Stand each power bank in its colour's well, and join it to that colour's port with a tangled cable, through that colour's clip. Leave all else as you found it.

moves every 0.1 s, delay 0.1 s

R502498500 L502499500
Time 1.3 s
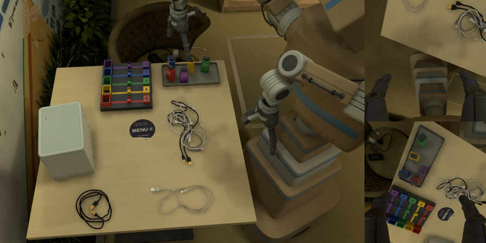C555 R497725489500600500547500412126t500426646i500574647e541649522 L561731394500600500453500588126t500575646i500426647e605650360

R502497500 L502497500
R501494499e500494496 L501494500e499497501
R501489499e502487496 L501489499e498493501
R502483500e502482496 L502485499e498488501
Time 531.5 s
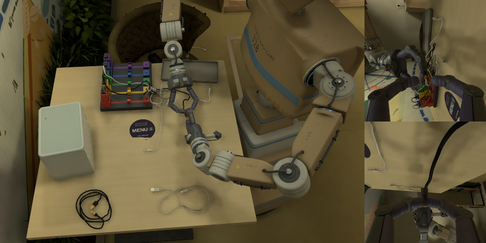C555 R504758433520560422597499524000t500492631i500508632e494696541 L505756429477526594505597475019t500518630i500482631e575713347

L501499501
hold
hold
hold
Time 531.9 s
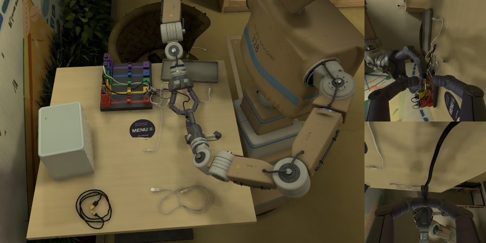C555 R505757432520560422597499524000t500492631i500508632e494696539 L505756429477526594505597475019t500518630i500482630e575713347

R501499501
Lt500497500i500503500
Lt500495500i500505500
Li500505500
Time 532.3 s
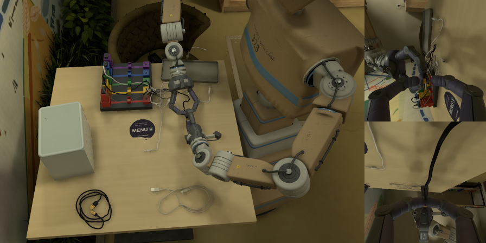C555 R505757432520560422597499524000t500492631i500508632e494696539 L505756429477526594505597475018t500518630i500483631e575713347

Lt500496500i500505500
Lt500497500i500505500
Lt500497500i500505500
Lt500496500i500502500
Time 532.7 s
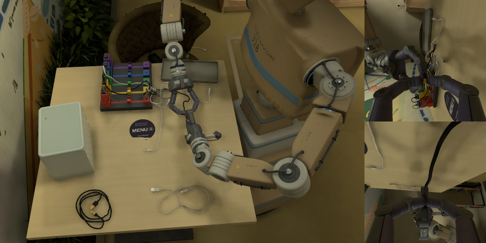C555 R505757432520560422597499524000t500492631i500508632e494696539 L505756429477526594505597475006t500512631i500489631e575713347

Lt500498498i500504497
Lt500490491i500518487
Lt500482485i500529476
Lt500480483i500531471
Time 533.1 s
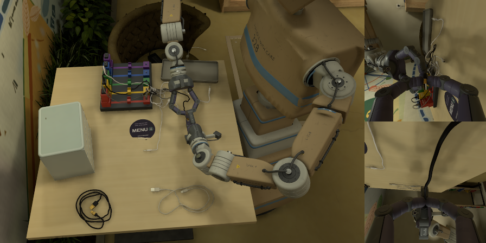C555 R505757432520560422597499524000t500492631i500508632e494696539 L505756429477526594505597475003t500510630i500491630e575713347

hold
Lt500479483i500533471
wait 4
Rt500510492i500484488
Rt500501496i500496494
Rt500493499i500506498
